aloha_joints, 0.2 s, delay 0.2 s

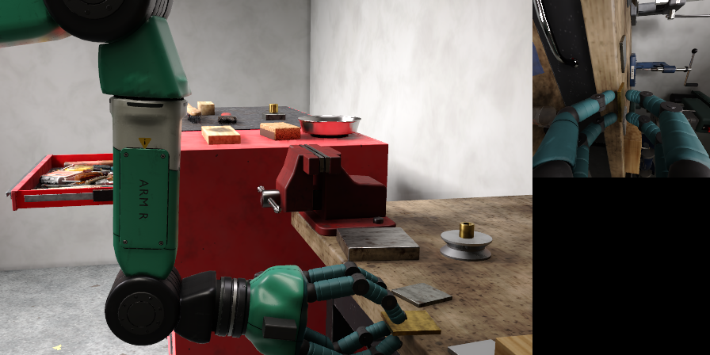R joints 60 75 108 -9 -85 -1, 420 -544 5, 63 -77 -14, 9 -10 99, 14, tips 18 -16 145, 18 14 145, -18 14 145, -18 -15 145. Torso joints 887. Camera -155 -789 281, 81 56 -19, 57 -82 0
[1.050, 1.307, 1.891, -0.164, -1.490, -0.010, 0.11, 0.018, -0.016, 0.145, 0.018, 0.014, 0.145, -0.018, 0.014, 0.145, -0.018, -0.015, 0.145, 0.887]

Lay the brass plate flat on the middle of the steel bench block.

[1.049, 1.308, 1.882, -0.163, -1.482, -0.009, 0.08, 0.018, -0.013, 0.145, 0.018, 0.010, 0.145, -0.018, 0.010, 0.145, -0.018, -0.010, 0.145, 0.887]
